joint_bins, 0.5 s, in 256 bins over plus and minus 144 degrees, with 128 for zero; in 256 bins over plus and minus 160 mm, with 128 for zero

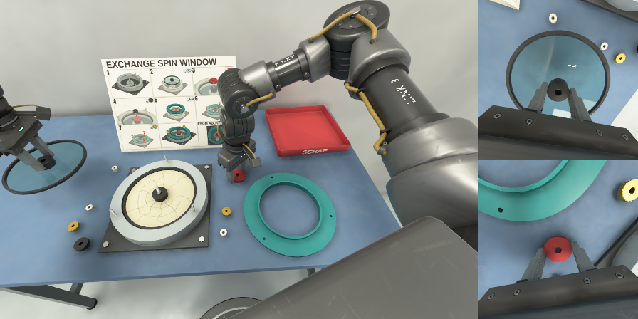R joints 104 23 -117 108 -65 6 -30, 494 -178 14, 0 0 -100, -40 91 0, 50. L joints 109 18 -129 50 -76 34 15, 670 323 114, 0 0 -100, -96 28 0, 40. Torso joints 653. Base. Camera 123 -30 527, 62 -26 -74, -39 -92 0

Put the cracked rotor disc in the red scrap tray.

129 128 128 128 128 129 128 143 128 128 128 128 128 128 128 69 128 128 128 128
